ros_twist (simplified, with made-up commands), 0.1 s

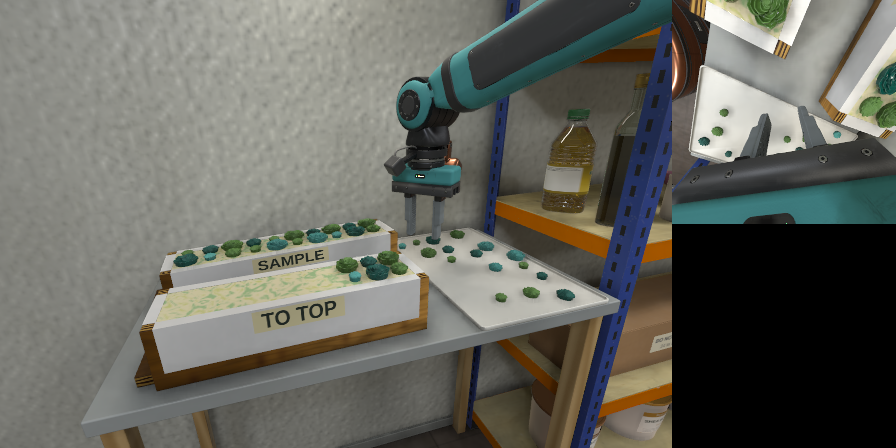R 713 225 113, -1 0 -100, 77 64 0, 39. Camera 184 507 334, 92 -20 -33, -23 -97 -5

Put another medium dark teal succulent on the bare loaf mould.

twist: {linear: {x: 0.077, y: -0.199, z: -0.085}, angular: {x: 0.00, y: 0.00, z: 0.00}}
gripper: {position: 0.039}
